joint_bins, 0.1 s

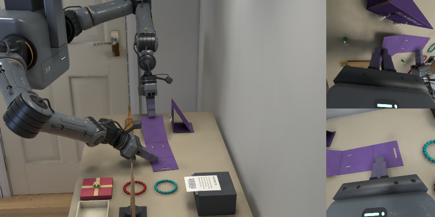R joints 80 55 -124 123 8 -46 -91, 496 -150 20, 74 31 -60, 38 -93 0, 0. L joints 107 42 -122 122 -44 -4 9, 428 105 68, 14 -35 -93, 35 -86 38, 12. Torso joints 555. Base. Camera 794 -1386 798, -19 89 -42, 98 20 -1

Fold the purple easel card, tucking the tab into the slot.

128 128 128 128 128 128 128 0 128 128 128 128 128 128 128 0 128 128 128 128
